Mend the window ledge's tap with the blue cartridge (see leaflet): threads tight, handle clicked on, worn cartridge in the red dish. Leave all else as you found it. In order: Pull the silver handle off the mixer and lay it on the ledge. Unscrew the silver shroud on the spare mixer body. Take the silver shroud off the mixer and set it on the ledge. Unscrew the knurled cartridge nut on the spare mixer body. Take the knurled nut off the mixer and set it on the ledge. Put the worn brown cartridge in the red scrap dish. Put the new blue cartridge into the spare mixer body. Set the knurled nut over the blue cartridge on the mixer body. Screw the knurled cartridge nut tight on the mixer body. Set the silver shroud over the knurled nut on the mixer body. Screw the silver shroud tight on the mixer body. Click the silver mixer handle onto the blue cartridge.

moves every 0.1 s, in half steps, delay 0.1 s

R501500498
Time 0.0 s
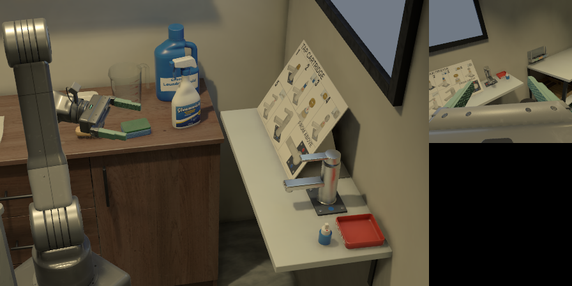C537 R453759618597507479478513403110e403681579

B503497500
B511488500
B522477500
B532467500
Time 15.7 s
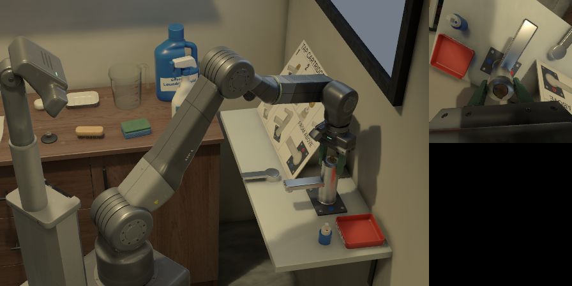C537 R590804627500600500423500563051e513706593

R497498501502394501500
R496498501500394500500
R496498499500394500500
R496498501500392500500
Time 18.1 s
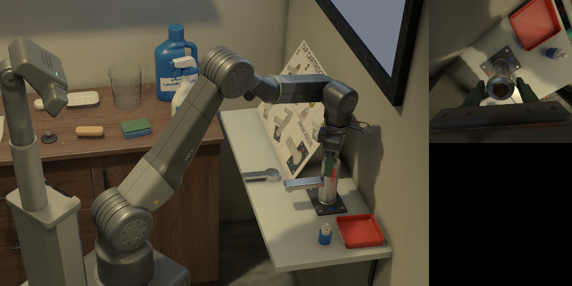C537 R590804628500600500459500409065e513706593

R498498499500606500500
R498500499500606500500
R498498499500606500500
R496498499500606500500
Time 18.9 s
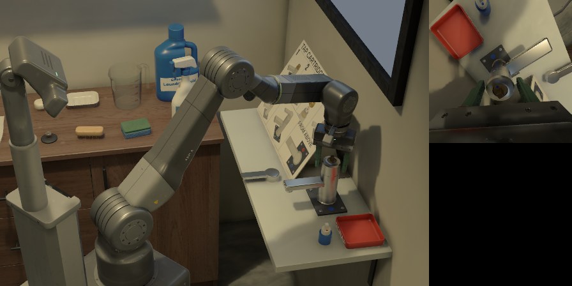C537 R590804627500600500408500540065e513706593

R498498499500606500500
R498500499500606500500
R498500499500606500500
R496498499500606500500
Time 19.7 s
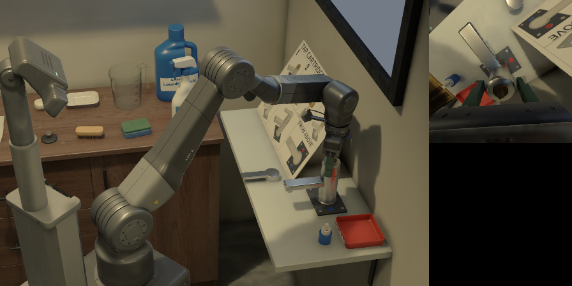C537 R590804627500600500541500591065e513707593

R498498499501604498500
R498498499501606498500
R496498499500600500460
R496498499500566500460
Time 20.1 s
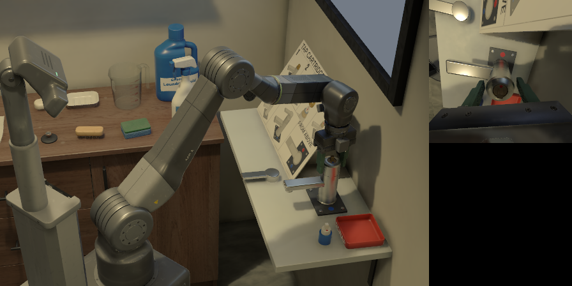C537 R590804627500600500593500536065e513706593

R498498499500528500460
hold
R498498499500502500500
hold
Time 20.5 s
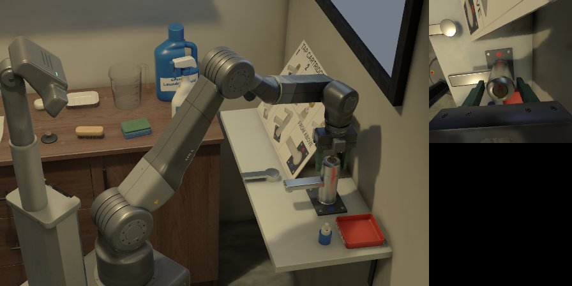C537 R590804627500600500599500516065e513706593

hold
R498498499500500500460
R498498499500500500490
R498498499500500500490
R498498499500500500490
hold
R498498499500492500500
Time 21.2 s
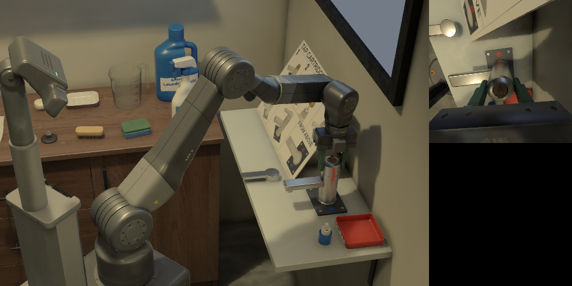C537 R590804627500600500599500515051e513707593

R498498499500456500500
R498498499500418500500
R498498499500402500500
R498498499500398500500
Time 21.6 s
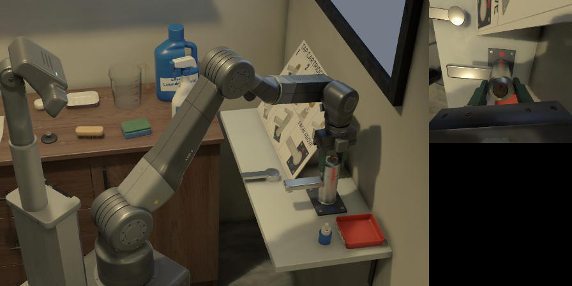C537 R590804627500600500589500545051e513707593

R498498499500396500500
R498498499500396500500
R498498499500398500500
R498498499500398500500
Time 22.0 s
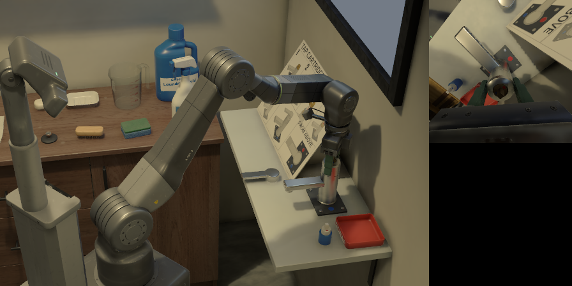C537 R590804627500600500533500594051e513706593

R498498499500396500500
R498498499500396500500
R498498499500398500500
R498498499500398500500
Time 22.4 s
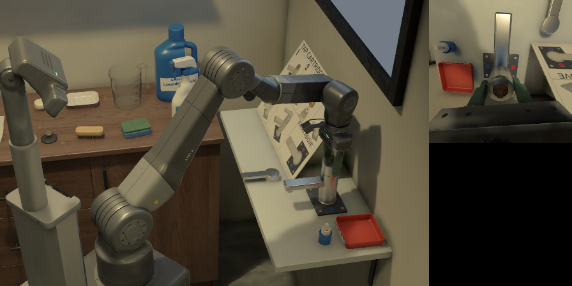C537 R590804627500600500459500591051e513706593

R498498499500396500500
R498498499500396500500
R498498499500396500500
R498498499500398500500
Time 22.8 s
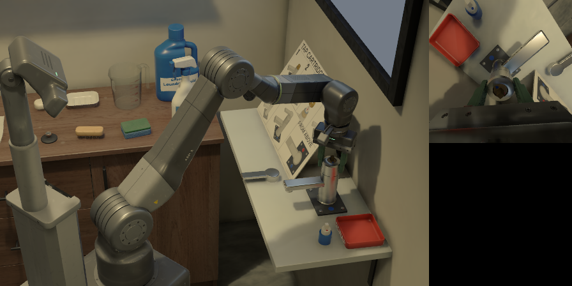C537 R590804627500600500407500537051e513706593

R498498499500398500500
R498498499500396500500
R498498499500396500500
R498498499500398500500
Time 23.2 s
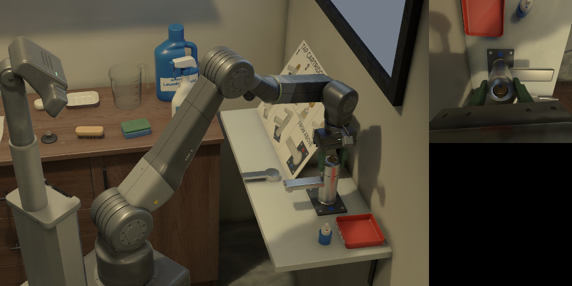C537 R590804627500600500407500462051e513706593

R498498499500398500500
R498498499500400500500
R498498499500424500500
R498498499500450500514
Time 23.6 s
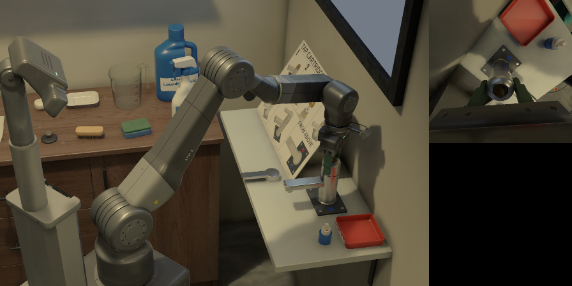C537 R590804627500600500458500409051e513706593

R498498499500476500500
R498498499500492500500
hold
R496500499500508500500
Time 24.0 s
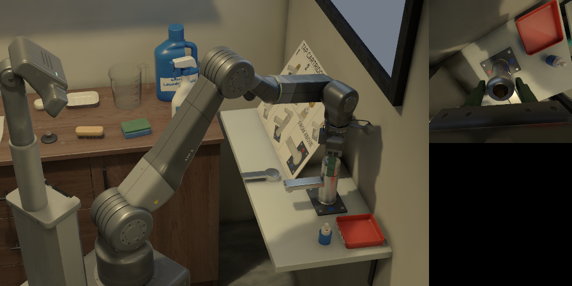C537 R590804627500600500480500402065e513706593

R496498499500544500500
R498498499500584500500
R498498499500602500500
R498498499500606500500
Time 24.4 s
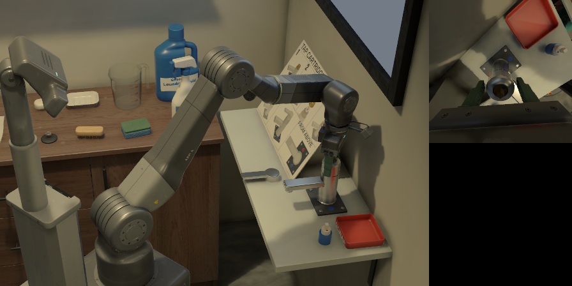C537 R590804627500600500451500413065e513706593

R498498499500606500500
R498498499500606500500
R496498499500606500500
R496498499500604500500
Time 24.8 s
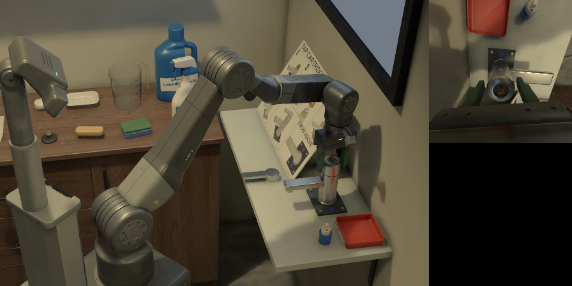C537 R590804627500600500404500473065e513706593

R498498499500604500500
R498498499500606500500
R498498499500606500500
R496498499500606500500
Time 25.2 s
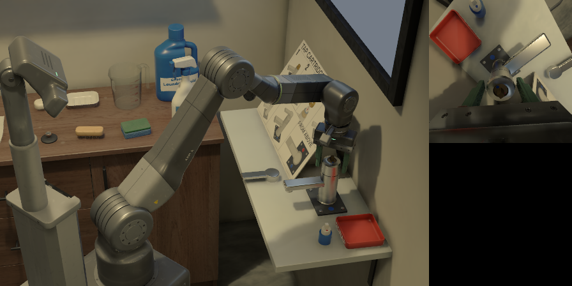C537 R590804627500600500413500549065e513706593

R496498499500606500500
R498498499500606500500
R498498499500606500500
R498500499500606500500
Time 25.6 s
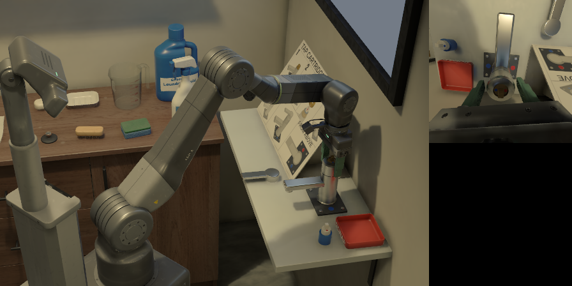C537 R590804627500600500474500596065e513706593

R498498499500606500500
R498498499500604500500
R496498499500604500500
R496498499500606500500
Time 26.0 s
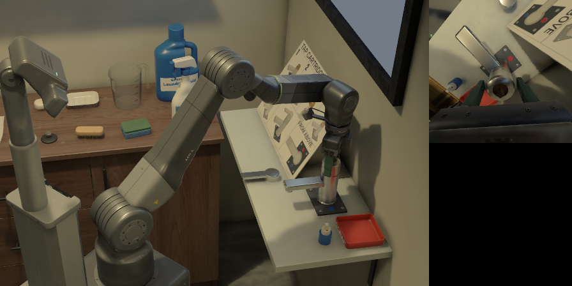C537 R590804627500600499549501587065e513706593

R497498501501606498500
R497498501501600498460
R498498499500566500460
R498498499500528500460
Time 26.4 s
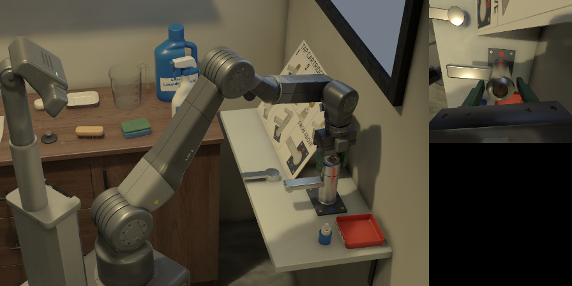C537 R590804627500600500596500528065e513706593

hold
hold
R498498499500500500460
R498498499500500500490
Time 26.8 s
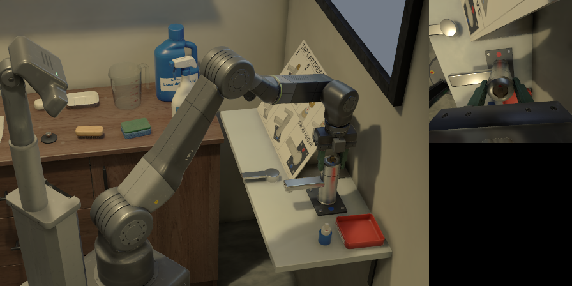C537 R590804627500600500599500516051e513706593

R498498499500500500490
R498498499500500500490
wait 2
R498498499500456500500
R498496499500412500500
R498496499500396500500
R498496499500394500500
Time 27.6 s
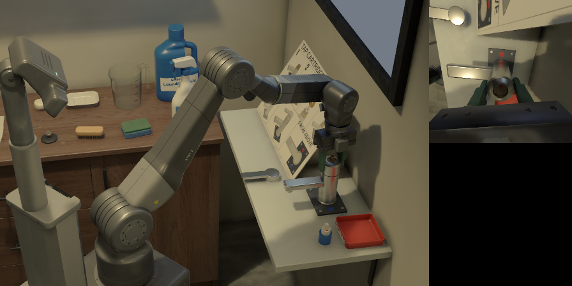C537 R590804627500600500589500546051e513706593

R498496499500394500500
R498496499500394500500
R498496499500392500500
R498494499500392500500
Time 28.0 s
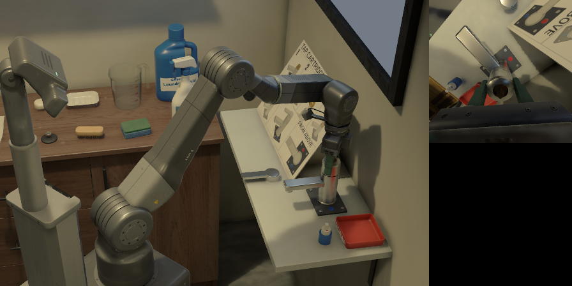C537 R590804627500600500531500595051e513706593

R498494499500394500500
R498494499500394500500
R498494499500394500500
R498494499500394500500
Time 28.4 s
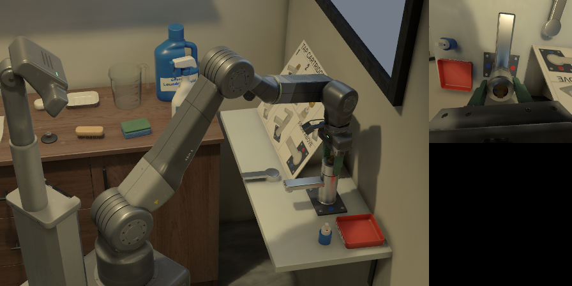C537 R590804627500600500454500589051e513706593

R498492499500394500500
R498492499500392500500
R498492499500392500500
R498492499500394500500
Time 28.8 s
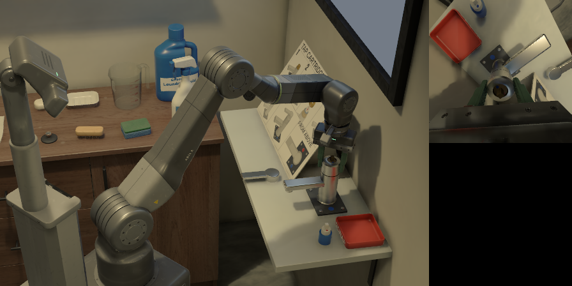C537 R590804627500600500404500529051e513706593

R498492499500394500500
R498492499500394500500
R498490499500394500500
R498490499500394500500
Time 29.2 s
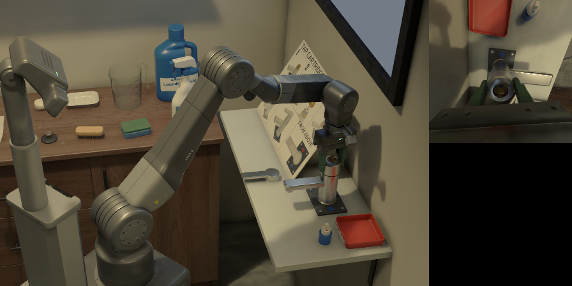C537 R590804627500600500412500452051e513706593

R498490499500392500500
R498490499500400500500
R496500499500438500500
R496502499500478500500
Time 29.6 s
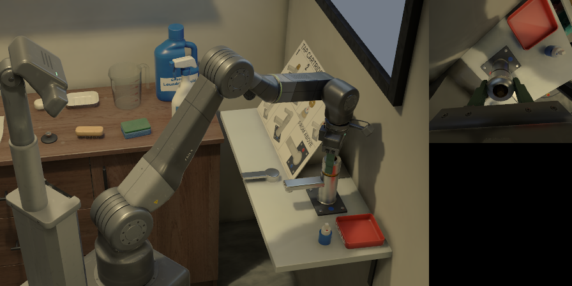C537 R590802627500600500470500404051e513706592

hold
hold
R498470499
R498442499
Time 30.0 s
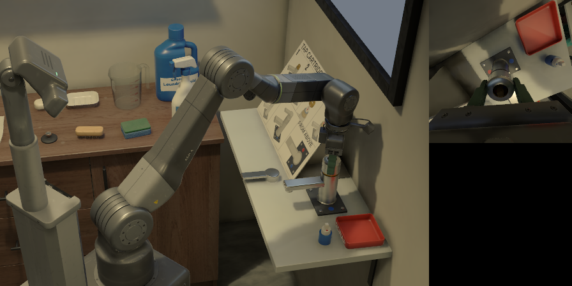C537 R590803627500600500480500402051e513706592

R496422499
R492422493500504500500
R481444476500520500500
R465476454500538500500
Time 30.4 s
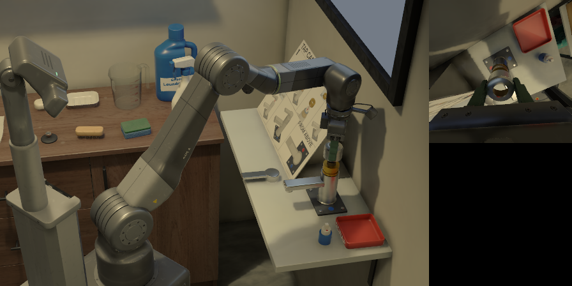C537 R590789627500600500479500402051e509702590

R448508429500558500500
R437532413498572499500
R436554410497580501500
R441572419499582502500
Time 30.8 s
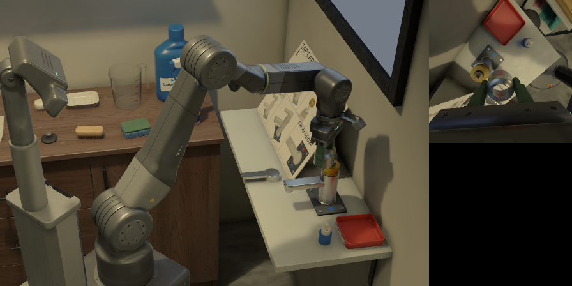C537 R580789613500600500442500418051e501693581

R456594438500578500500
R471610461500570500500
R485618482500554500500
R494614494500538500500
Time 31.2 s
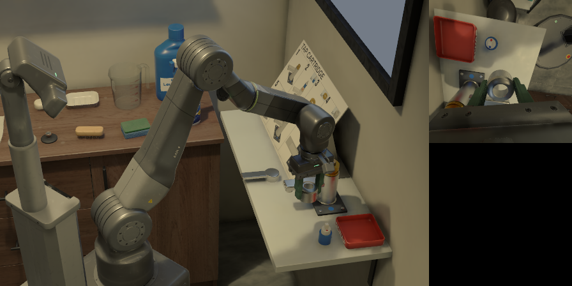C537 R570809600500600500407500463051e501692578

R496590499498520499500
R498562499
R496540499
R496526499
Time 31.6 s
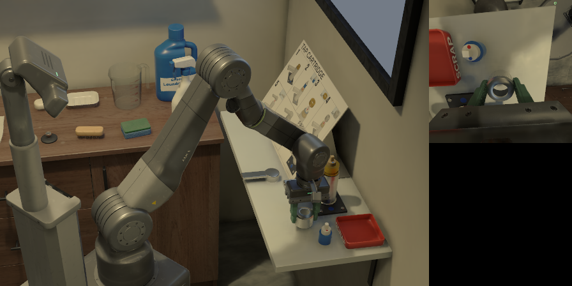C537 R570829599500600499402500480051e511701584

R498512499
hold
hold
R499502502502500501518
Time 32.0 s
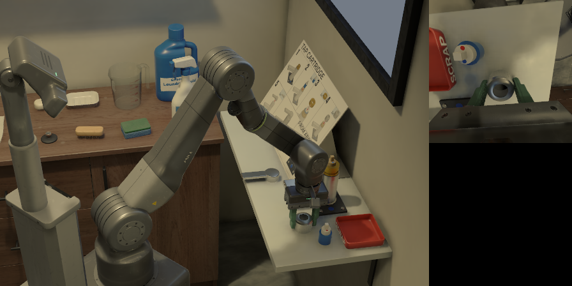C537 R570833599500600499402500480051e513702585

hold
hold
R498500499500500500500
hold
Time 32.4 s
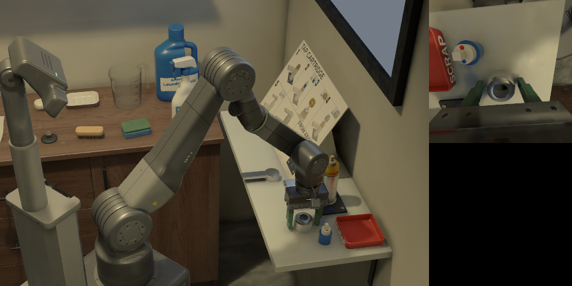C537 R570834599500600500402500480069e513703585

hold
R498484499500508500500
R497460501500522500500
R499432502500548500494
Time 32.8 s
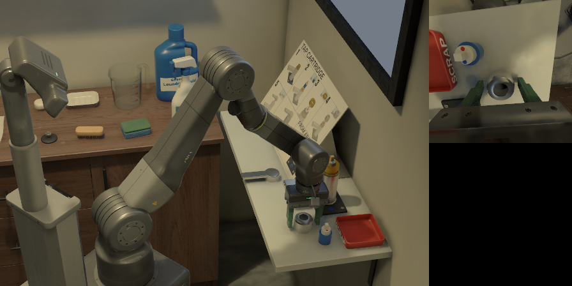C537 R570831599500600500401500485069e513702585

R502412505501576498500
R508406509500596500500
R509410511500606500500
R511420517500610500500
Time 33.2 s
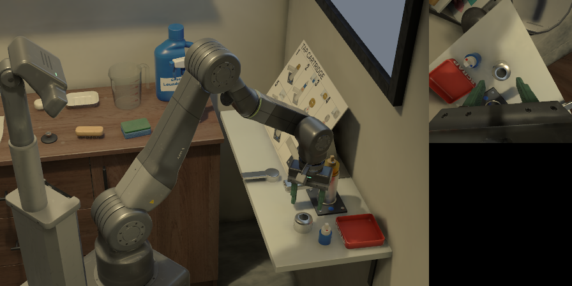C537 R571813600500600500409500542063e505695580

R514426520500610500500
R519432525500610500500
R521438532500610500500
R524448540500610500500
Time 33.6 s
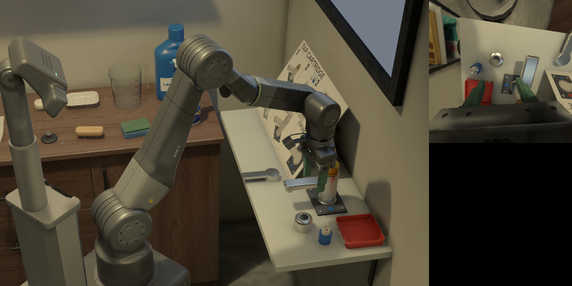C537 R575798605500600500469500595063e500691579

R529456546502610501500
R534462550502612501500
R536468555500612500500
R535478558500610500500
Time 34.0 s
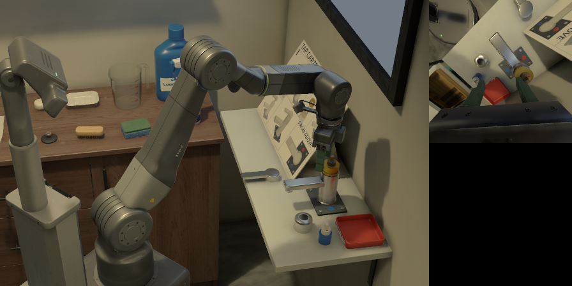C537 R582788615500600500549500587063e502694582

R532490555500610500500
R526508543501610498500
R516532527501610498500
R507550515501604498500
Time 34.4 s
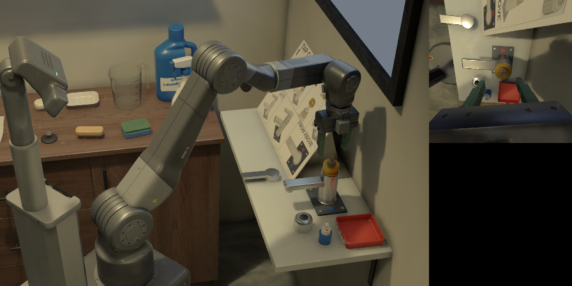C537 R589788626500600500597500524063e508701589

R502560505500594500500
R498554499500570500500
R497544497501540498500
R496528499501518498460
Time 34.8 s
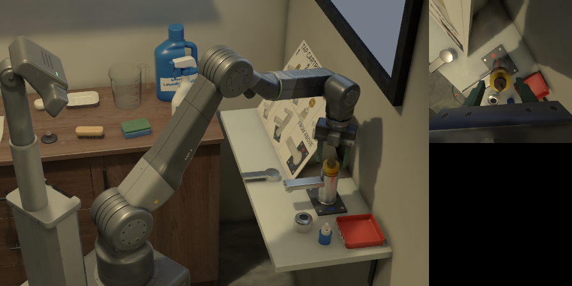C537 R590801627500600500593500464063e512705592

R497514501500506500460
R498504499500500500460
R498498499
R498496499500500500460
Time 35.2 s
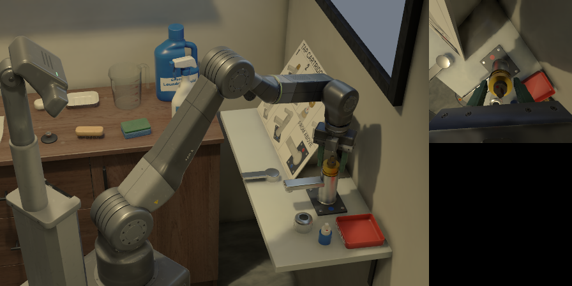C537 R590804627500600500592500460045e513706593

R498496499500500500490
R498496499500500500490
R498496499500500500490
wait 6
R498496499500456500500
R498496499502412501500
R498496499502394501500
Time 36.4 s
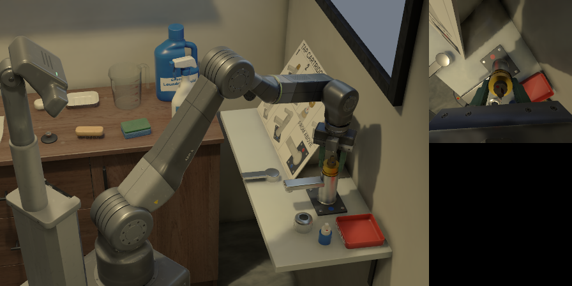C537 R590804627500600499596500472045e513706593

R498496499500392500500
R498496499500392500500
R498496499500392500500
R498496499500392500500
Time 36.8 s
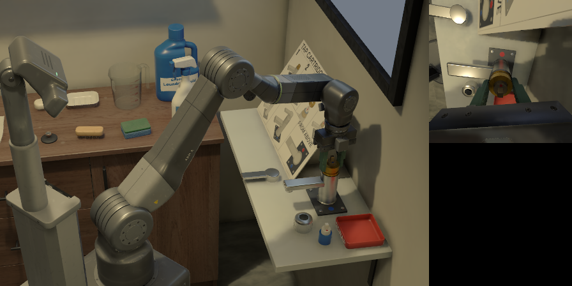C537 R590804627500600500587500548045e513706593

R498496499500394500500
R498496499500394500500
R498496499500392500500
R498496499500392500500
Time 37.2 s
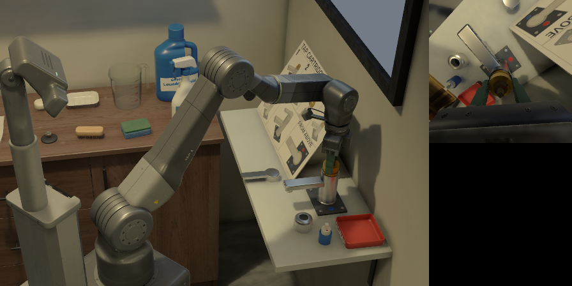C537 R590804627500600500527500596045e513706593

R498496499500392500500
R498496499500392500500
R498496499500392500500
R498496499500394500500
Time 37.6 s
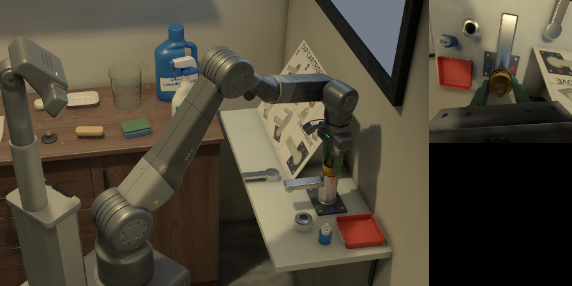C537 R590804627500600500449500586045e513706593

R498496499500394500500
R498496499500392500500
R498496499500392500500
R498496499500392500500
